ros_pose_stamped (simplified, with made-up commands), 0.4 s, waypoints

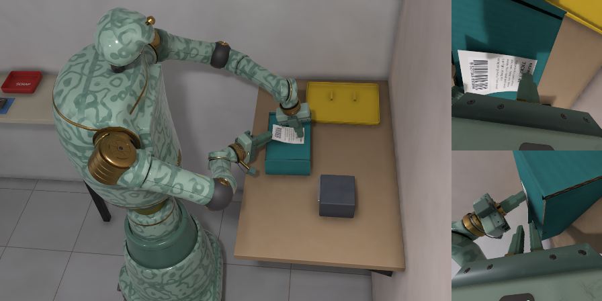R 432 164 103, 78 61 -12, -16 1 -99, 12. L 546 187 88, 24 -2 -97, 97 -8 24, 0. Base. Camera 460 -1074 1424, -10 66 -74, 99 3 -10
right_pose: {position: {x: 0.4320, y: 0.1640, z: 0.1026}, orientation: {x: -0.654, y: 0.363, z: -0.261, w: 0.610}}
right_gripper: {position: 0.0123}
left_pose: {position: {x: 0.5457, y: 0.1871, z: 0.0884}, orientation: {x: 0.729, y: 0.673, z: 0.082, w: 0.092}}
left_gripper: {position: 0.0000}
base: {forward: 0.0000, left: 0.0000, turn_left: 0.000}

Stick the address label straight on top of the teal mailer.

right_pose: {position: {x: 0.3993, y: 0.0956, z: 0.1265}, orientation: {x: -0.653, y: 0.364, z: -0.259, w: 0.612}}
right_gripper: {position: 0.0542}
left_pose: {position: {x: 0.5316, y: 0.1877, z: 0.1007}, orientation: {x: 0.732, y: 0.676, z: 0.058, w: 0.068}}
left_gripper: {position: 0.0150}
